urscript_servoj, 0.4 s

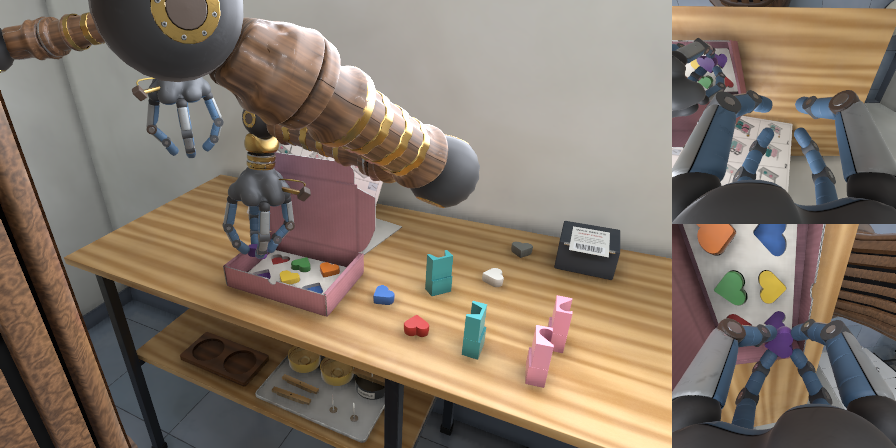R joints 31 56 -98 113 67 -95 -54, 459 24 895, -19 5 -98, -72 68 17, 36, tips 0 -28 178, 27 0 178, 0 28 178, -28 0 179. L joints 61 78 -89 131 82 -98 26, 513 234 1083, -1 0 -100, -72 69 0, 53, tips 0 36 179, 36 0 179, 0 -36 178, -37 0 179. Torso joints 428. Base. Camera -243 -589 1425, 76 44 -47, 48 -87 -4
servoj([0.5401, 0.9801, -1.7086, 1.9664, 1.1628, -1.6566, -0.9408]) # right
rq_move(208) # right
set_thumb([0.000, -0.028, 0.178]) # right
set_index([0.027, 0.000, 0.178]) # right
set_middle([0.000, 0.028, 0.178]) # right
set_ring([-0.028, 0.000, 0.179]) # right
servoj([1.0597, 1.3635, -1.5584, 2.2918, 1.4237, -1.7184, 0.4551]) # left
rq_move(186) # left
set_thumb([0.000, 0.036, 0.179]) # left
set_index([0.036, 0.000, 0.179]) # left
set_middle([0.000, -0.036, 0.178]) # left
set_ring([-0.037, 0.000, 0.179]) # left
set_torso([0.428])
set_base([0.000, 0.000, 0.0000])

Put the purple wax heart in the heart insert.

servoj([0.5440, 0.9732, -1.7194, 1.9559, 1.1521, -1.6468, -0.9504]) # right
rq_move(228) # right
set_thumb([0.000, -0.018, 0.175]) # right
set_index([0.014, -0.003, 0.172]) # right
set_middle([-0.003, 0.014, 0.172]) # right
set_ring([-0.014, 0.000, 0.171]) # right
rq_move(185) # left
set_index([0.036, 0.000, 0.178]) # left
set_middle([0.000, -0.036, 0.179]) # left
set_base([0.000, 0.000, -0.0001])
